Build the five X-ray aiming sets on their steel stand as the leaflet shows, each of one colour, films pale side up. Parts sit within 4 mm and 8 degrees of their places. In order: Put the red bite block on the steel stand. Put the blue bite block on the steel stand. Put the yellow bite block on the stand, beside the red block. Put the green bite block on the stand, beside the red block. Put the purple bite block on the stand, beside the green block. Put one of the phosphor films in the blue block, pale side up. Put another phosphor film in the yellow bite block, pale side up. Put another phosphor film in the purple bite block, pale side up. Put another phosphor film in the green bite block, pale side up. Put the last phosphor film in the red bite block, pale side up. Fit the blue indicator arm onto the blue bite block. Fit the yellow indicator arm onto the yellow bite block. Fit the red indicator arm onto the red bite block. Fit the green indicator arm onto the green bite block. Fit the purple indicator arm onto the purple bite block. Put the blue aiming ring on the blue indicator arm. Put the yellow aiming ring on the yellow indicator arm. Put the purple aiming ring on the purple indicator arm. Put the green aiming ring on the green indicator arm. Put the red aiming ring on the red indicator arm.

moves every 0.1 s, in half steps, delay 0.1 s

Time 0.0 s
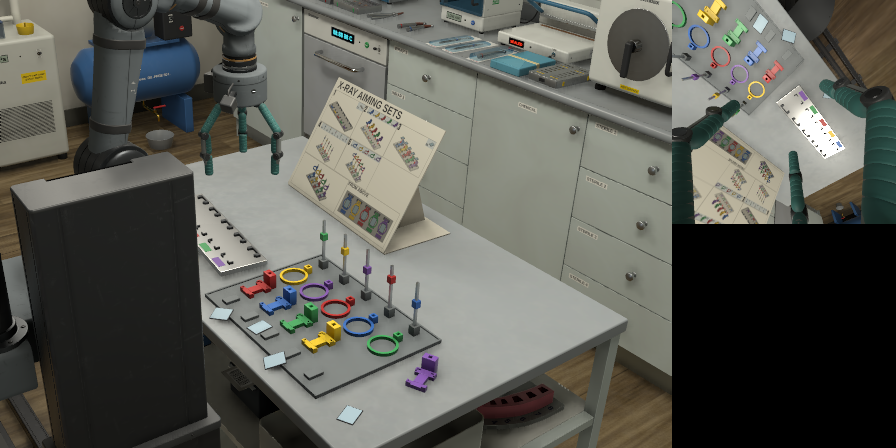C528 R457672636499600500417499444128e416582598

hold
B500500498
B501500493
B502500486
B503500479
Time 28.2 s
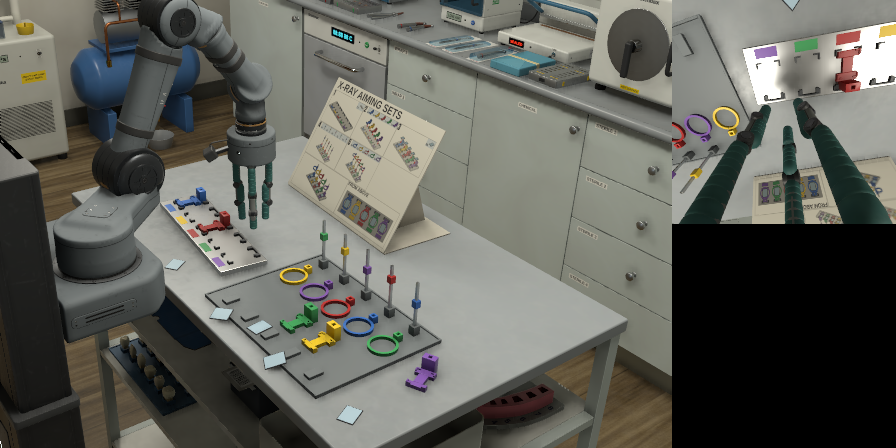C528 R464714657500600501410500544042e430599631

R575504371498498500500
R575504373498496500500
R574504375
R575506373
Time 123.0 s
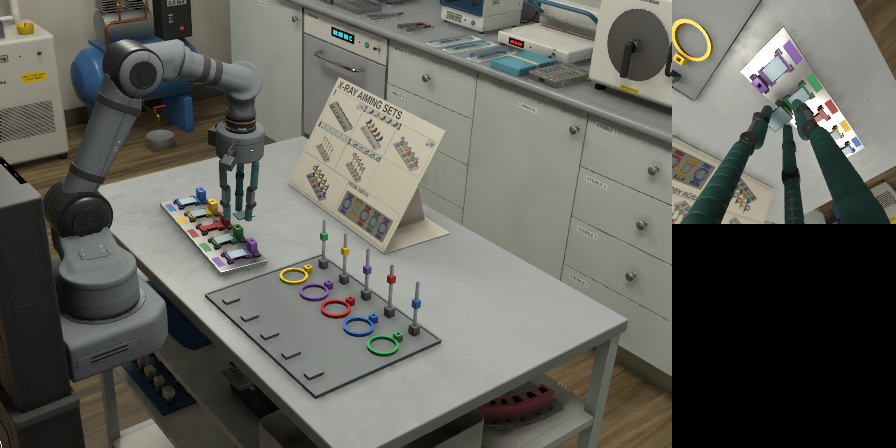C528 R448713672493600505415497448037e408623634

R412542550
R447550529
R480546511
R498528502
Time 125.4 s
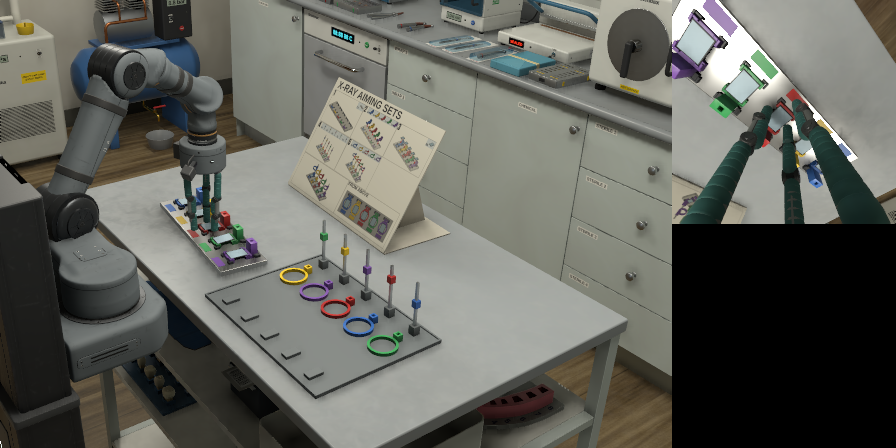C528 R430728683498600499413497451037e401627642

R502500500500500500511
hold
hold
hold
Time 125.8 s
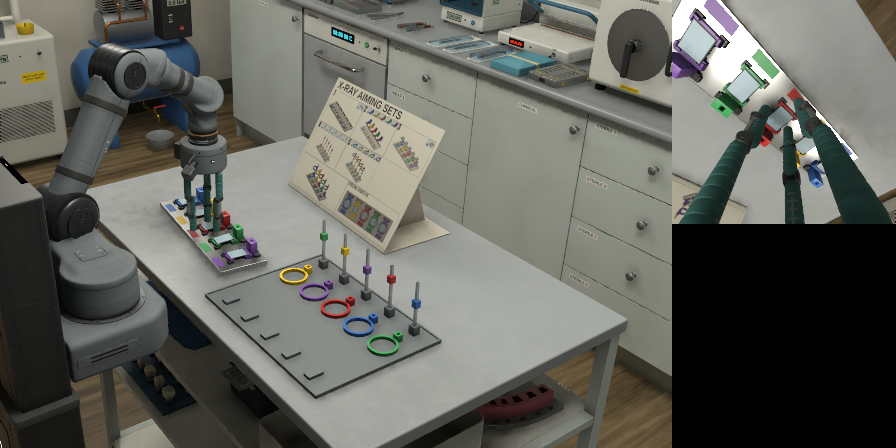C528 R431728683498600499413497451048e401627642

R500490500
R500468498
R510450483
R525444453500502498500
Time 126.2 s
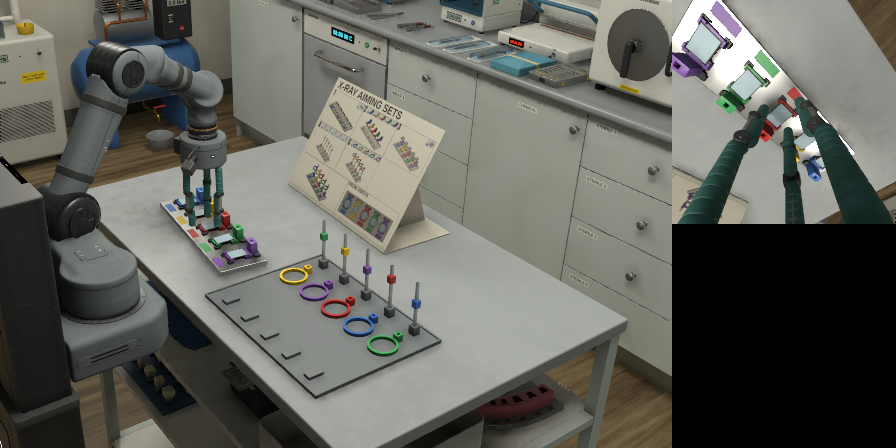C528 R431723683498600499413498450048e400626641

R534462434500502498503
R534502432500500498503
R526532447500500498500e505504480
R512540473
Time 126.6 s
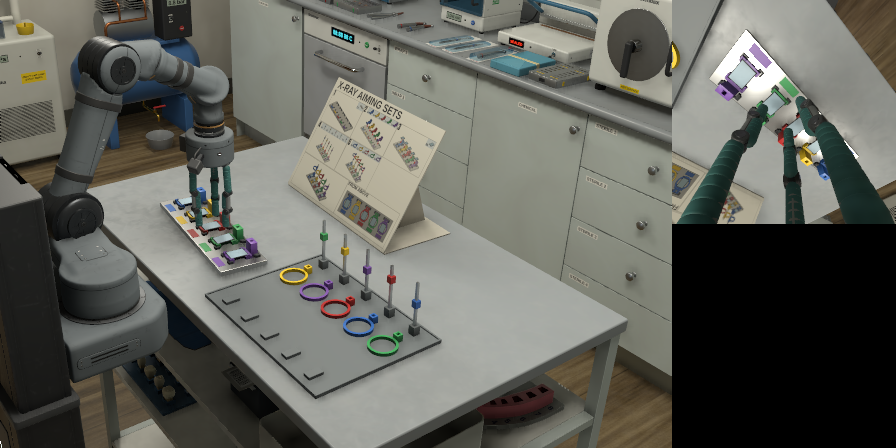C528 R438720668499600501413500451051e400622631

R501530492
R502516498
R502504500
hold
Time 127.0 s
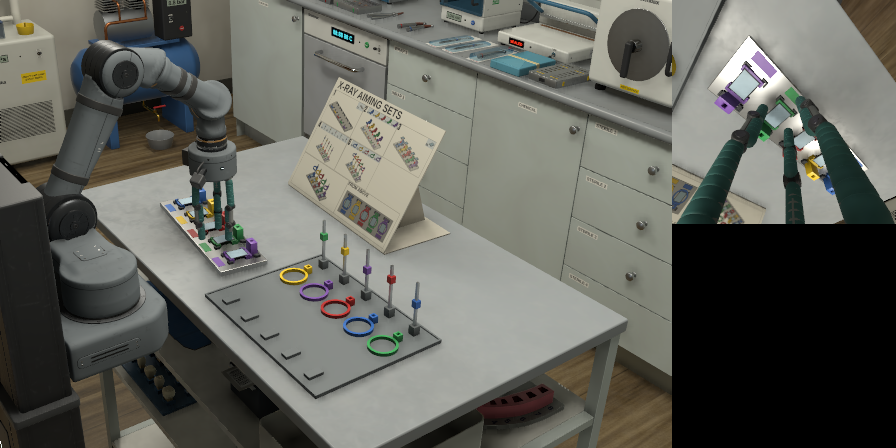C528 R439725667499600500413500451051e401623632

hold
R500502500
R500508500
R500510500
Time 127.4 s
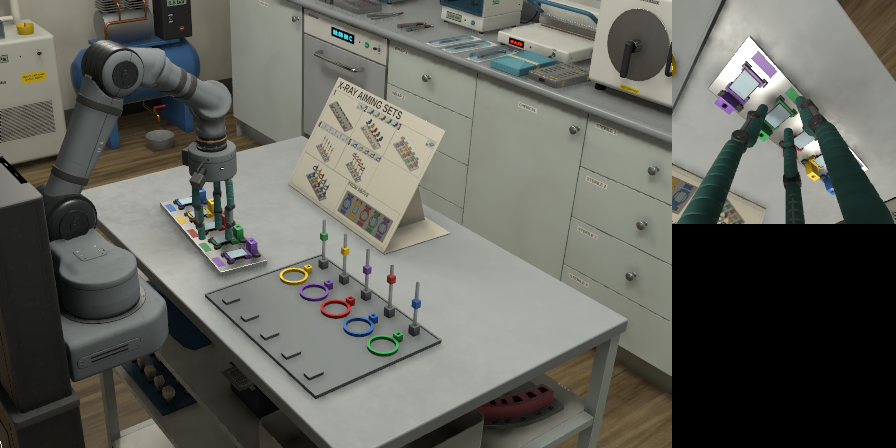C528 R439725667500600500413500451051e401623632

R500510500
R500512500500502500500
R500512500
R500508500
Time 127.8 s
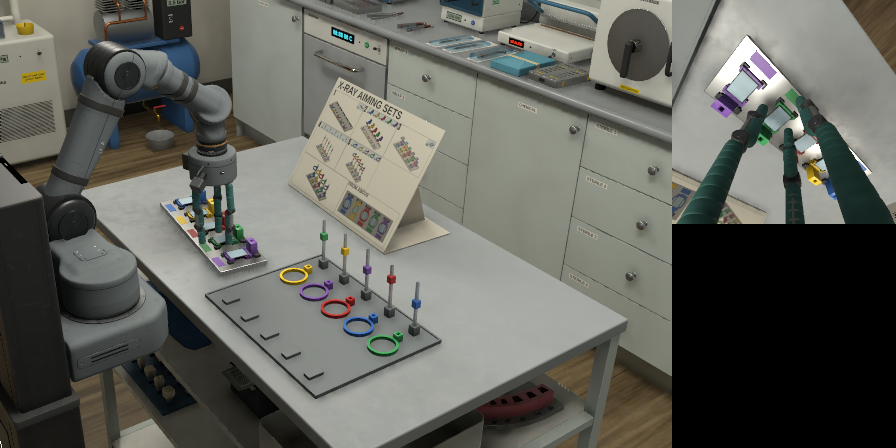C528 R439728667500600500412500452051e402624633

R498504500
R498502500
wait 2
R500500500500500500483
hold
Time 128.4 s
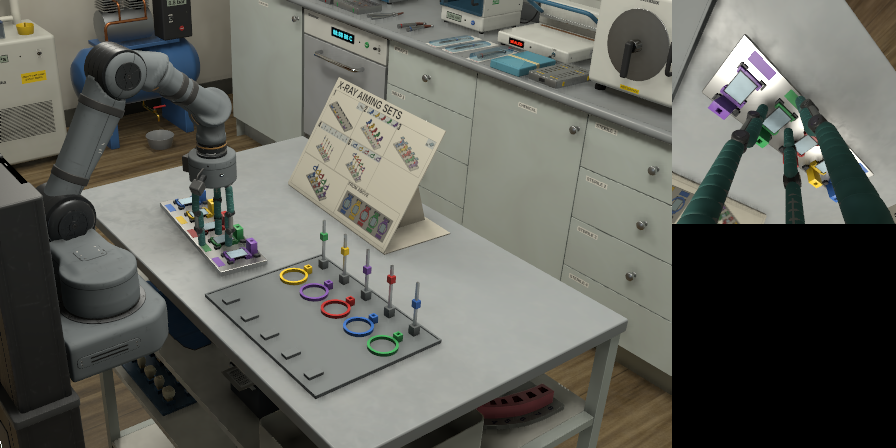C528 R438728667500600500412500452051e402624633

hold
hold
hold
hold
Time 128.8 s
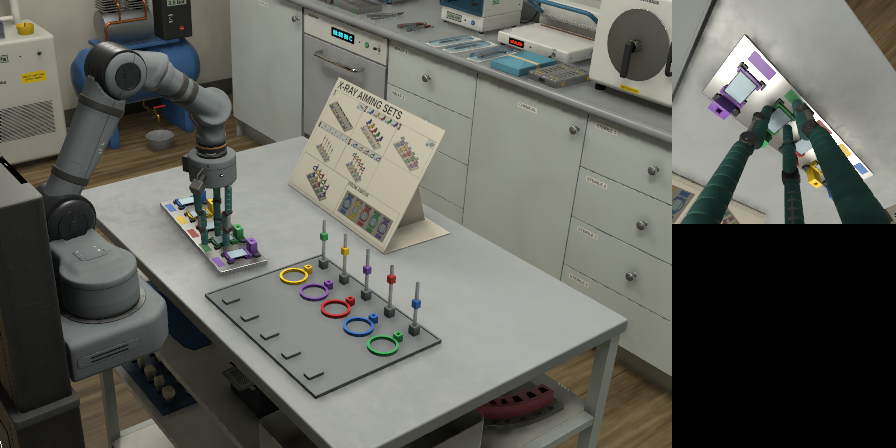C528 R438728667500600500412500452037e402624633

hold
hold
R500492500503498508500
R498484500504498515500
R500484500505498519500
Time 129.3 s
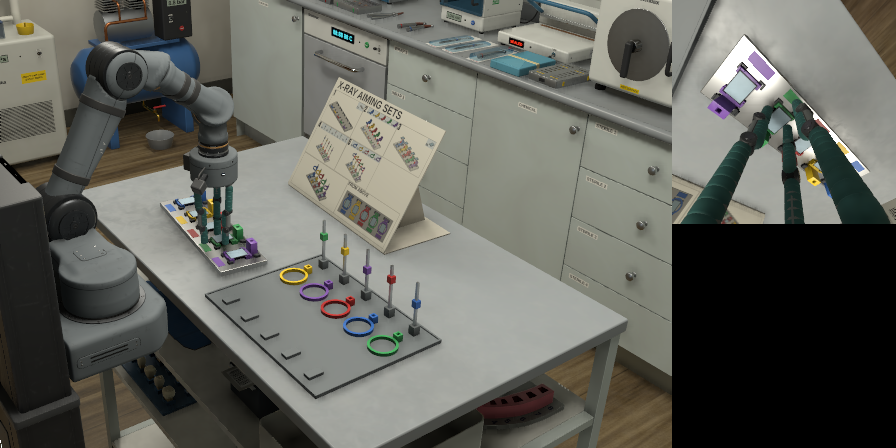C528 R438727667496600501413497451037e402624633

R498490500505498519500
hold
hold
hold
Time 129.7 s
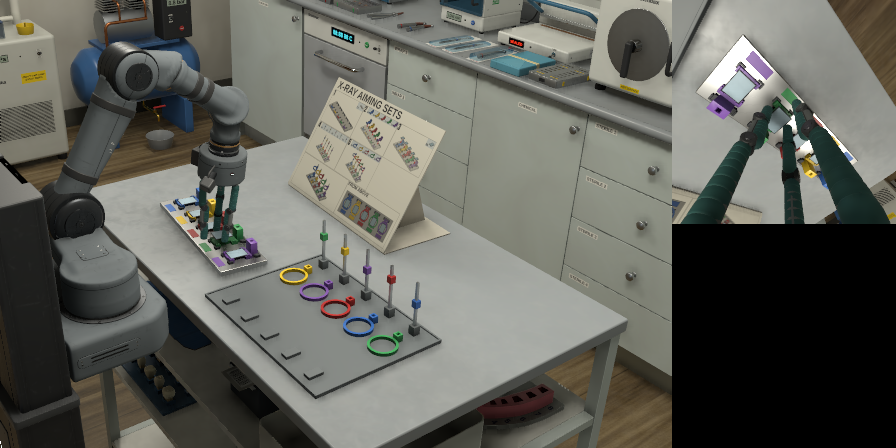C528 R438725667486599504414490450037e407624633

hold
hold
R500502500500500502500
R500506502
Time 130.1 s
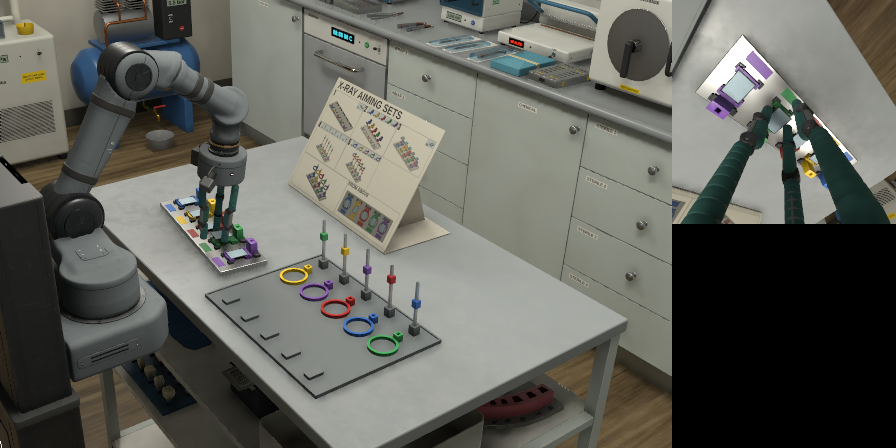C528 R438725667485599504414489450037e408624633

R500510502500500502500
R500510502
R502506500
R507504497500502500500
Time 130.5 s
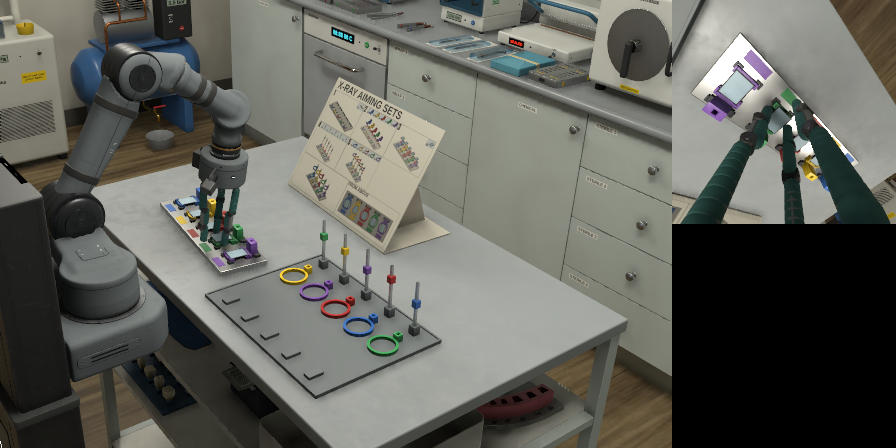C528 R438727668484599504414488450037e409625634

R508502497498500498500
R506502499499494494500
R500504500497494492500
R500504502493498491500
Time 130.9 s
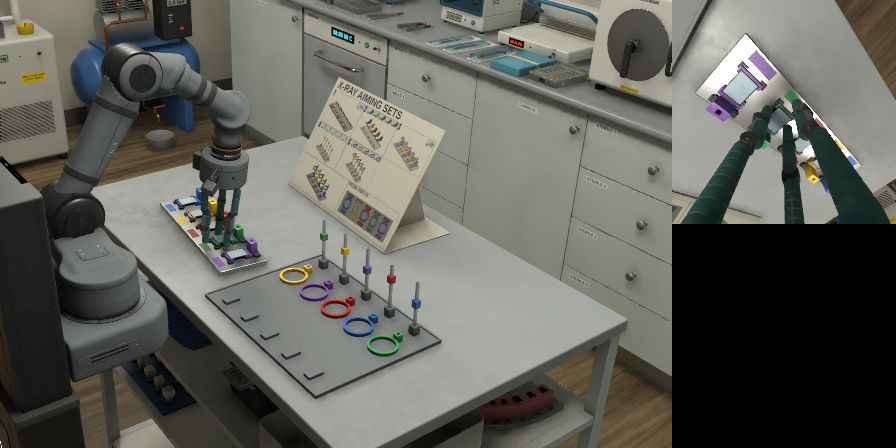C528 R439728667487599503415490449037e409625634

R502504502491502493500
R502504502493504495500
R502504502495502495500
hold
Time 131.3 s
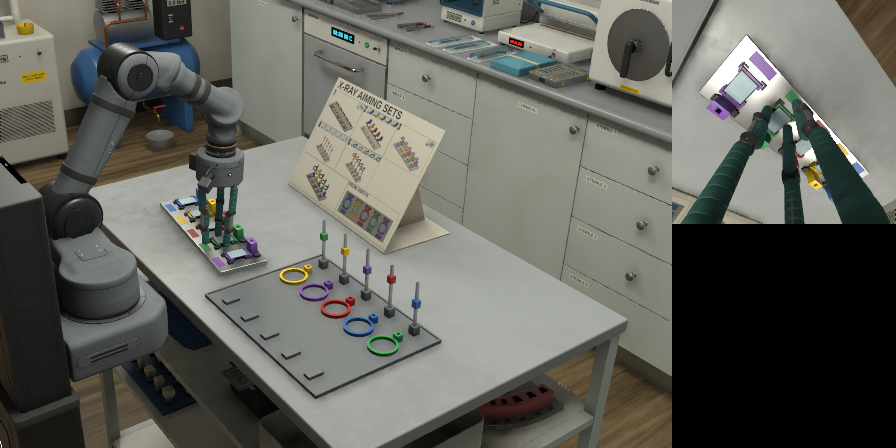C528 R439728667493600496413492451037e406625636

hold
R502500500500500500500
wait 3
R500500500
hold
hold
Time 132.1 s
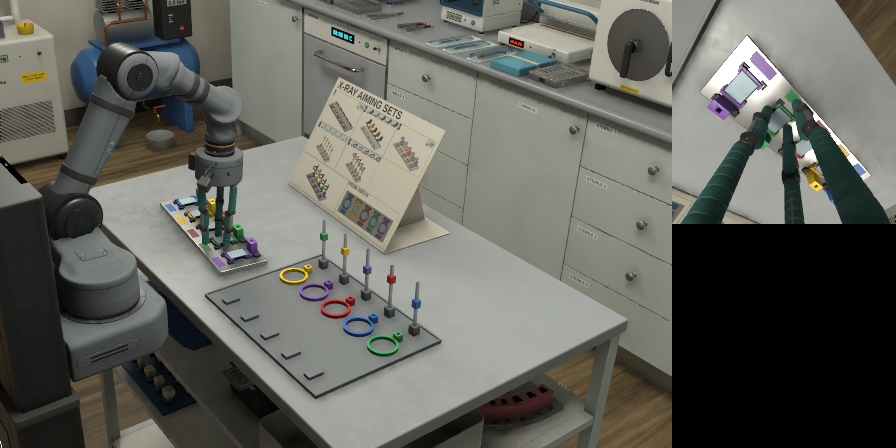C528 R439728667493600496413492451037e406625636

hold
R500500500500500500511
hold
hold
hold
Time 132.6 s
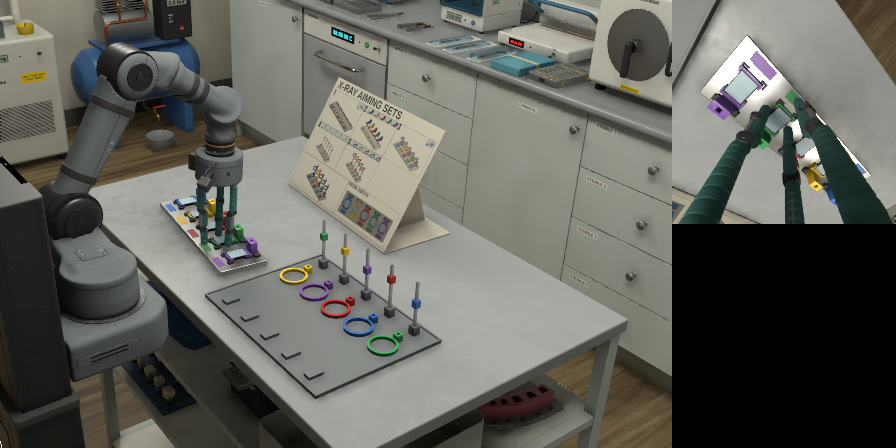C528 R439728667493600496413492451047e406625636

hold
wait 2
R500490500e502490500
R500476500e500478500
R502460500e498466500
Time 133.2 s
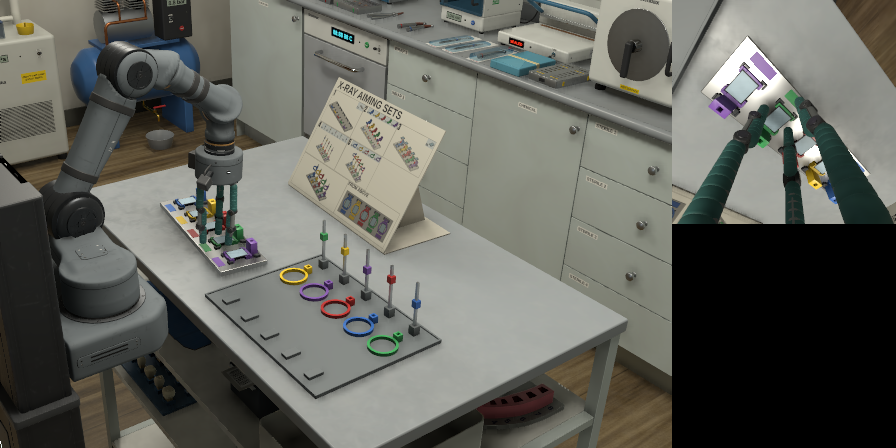C528 R439727667493600496413492451048e406624636

R500450500e500456500
R500452500e500454500
R500458500e500456500
R498458500e500456500
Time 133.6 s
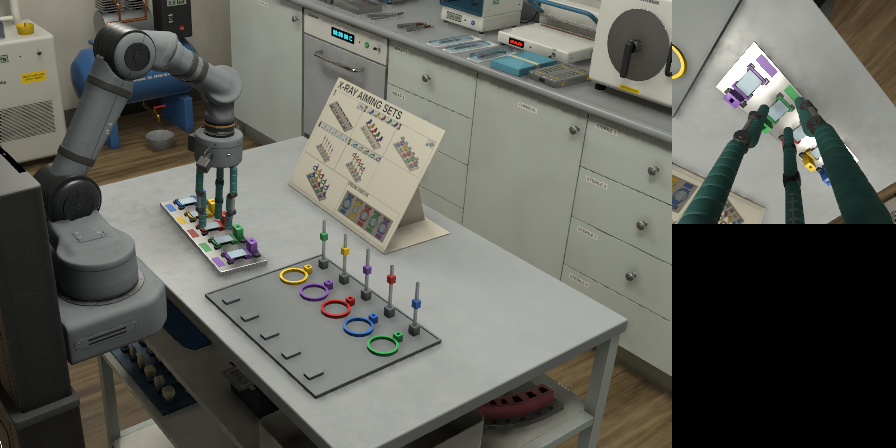C528 R439716667493600496413492451048e406616636

R498458500e500458500
R500462500e500462500
R500462500e500464500
R500466500e502466502
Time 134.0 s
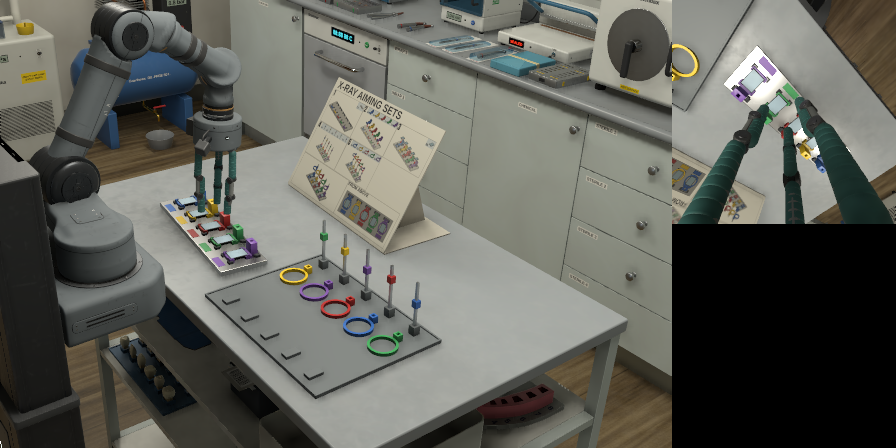C528 R439706667493600496413492451048e406604636

R500476500e505468505
hold
hold
hold
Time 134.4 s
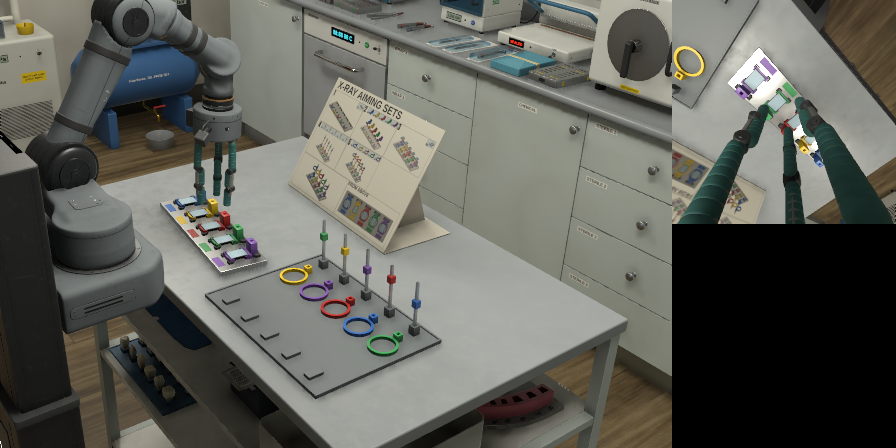C528 R439704667493600495413491451048e406600637

hold
hold
R520486487500508500500
R543474470500518500481
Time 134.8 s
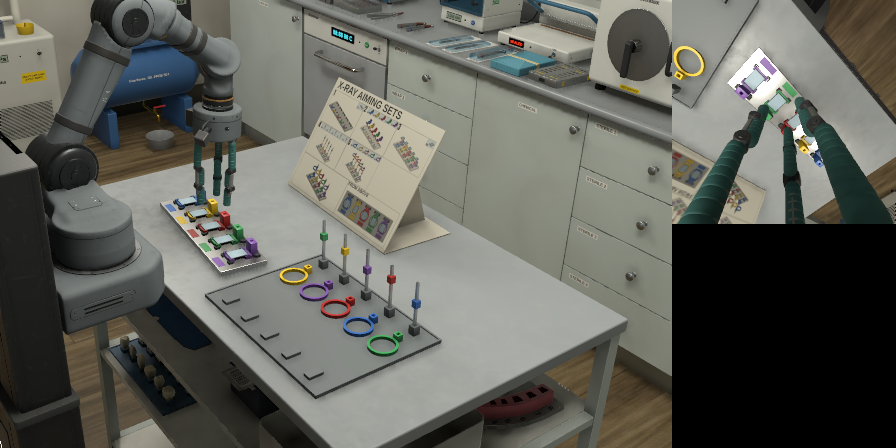C528 R439703667493600496413492451048e406600636

R572474448500532498500
R595480431500542498500
R606486420500546498500
R609492416500546498500
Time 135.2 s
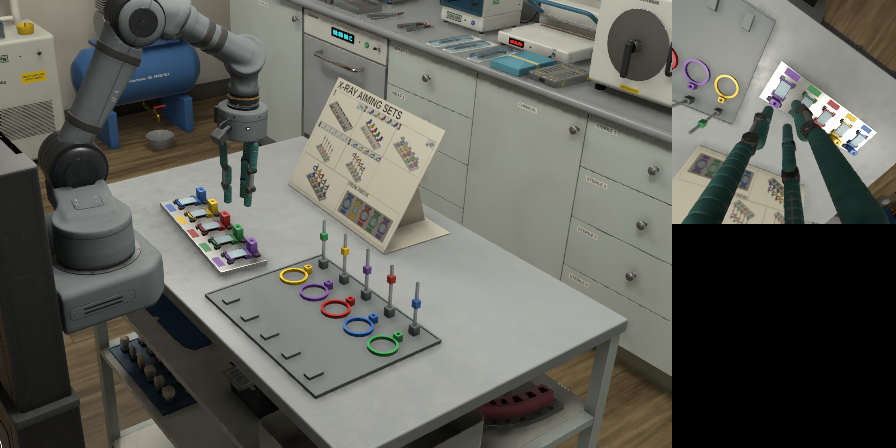C528 R456698655493600498403493475030e413599632

R609494416501546496500
R609494416499546496500
R609494416499546496500
R611496417499546496500e579526471
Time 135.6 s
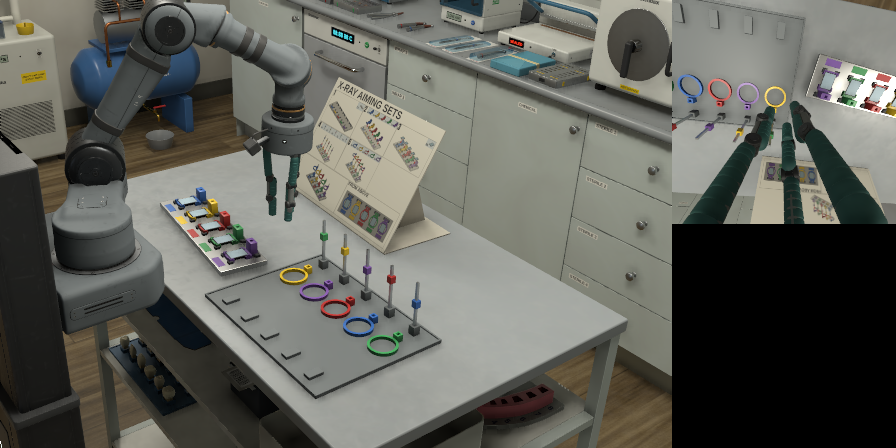C528 R480696637495600500401495510029e429600626

R609496414499546496500e583530467
R607498416499546496500e584530465
R611498417499546496500e588532462
R611500415499544496500
